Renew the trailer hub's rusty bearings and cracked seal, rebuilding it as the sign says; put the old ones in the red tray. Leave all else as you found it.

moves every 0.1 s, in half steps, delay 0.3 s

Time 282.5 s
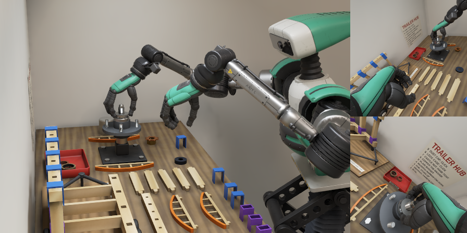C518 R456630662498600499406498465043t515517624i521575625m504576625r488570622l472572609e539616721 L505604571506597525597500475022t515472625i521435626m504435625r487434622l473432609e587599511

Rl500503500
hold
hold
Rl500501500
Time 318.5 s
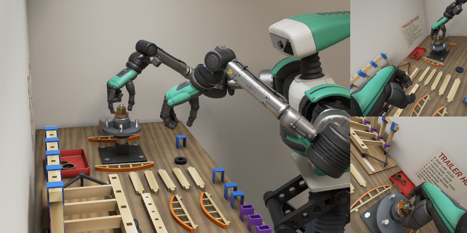C518 R455626663499600500416500445033t514512624i515577625m507543574r490540566l478539559e538615718 L505604571506597525597500475022t515472625i521435626m504435625r487434622l473432609e587599511

hold
hold
R500498500500514500500t500502500i500498500
R500498500500530500500t501507499i501493499m500500499r500500499l501500499e500494506
R500500500500540500500t500503500i500497500m500501500r500500499l501500500
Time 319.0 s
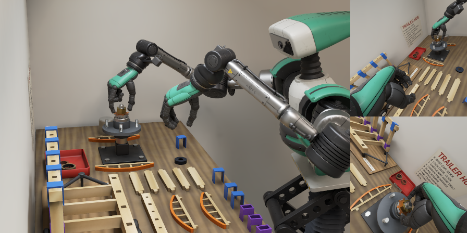C518 R455626663500600500416500445029t515516625i515577625m507543574r490540566l478539559e538615719 L505604571506597525597500475022t515472625i521435626m504435625r487434622l473432609e587599511

R500500500500540500500t500499500i500502500m500500501r500500501
R500500500500540500500r500500501
R500498500500538500500
R500498500500524500500
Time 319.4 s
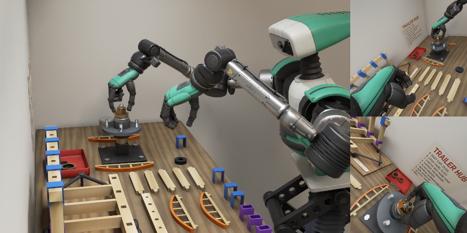C518 R455626663500600500408500460022t515520624i516572625m507543573r490540565l479539559e538614719 L505604571506597525597500475022t515472625i521435626m504435625r487434622l473432609e587599511

hold
R500500500
hold
hold
